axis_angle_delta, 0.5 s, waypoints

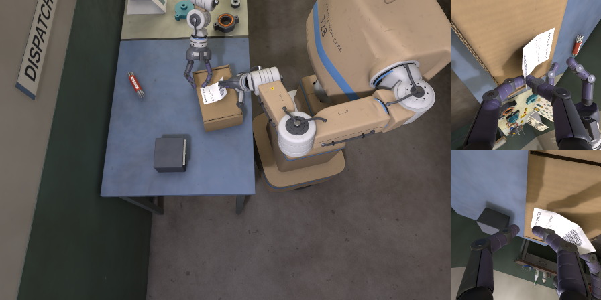R 530 -87 130, 21 58 -79, -97 -1 -26, 19, tips 0 -18 146, 0 17 146. L 435 -56 133, 42 -50 -76, 86 -4 50, 0, tips 0 6 146, 0 -6 146. Base. Camera 539 528 1101, -5 -32 -95, -97 22 -3

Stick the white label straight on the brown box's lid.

right position: 0.0 1.6 -3.0; rotation: 0.20 -0.86 -0.47 0.2; gripper: 2.0; thumb: 0.0 0.0 0.0; index: 0.0 0.0 0.0
left position: -0.1 0.0 -0.9; rotation: 0.10 0.99 0.00 3.1; gripper: 0.0; thumb: 0.0 -1.0 -0.5; index: 0.0 1.4 -0.7
base: 0.0 0.0 0.0
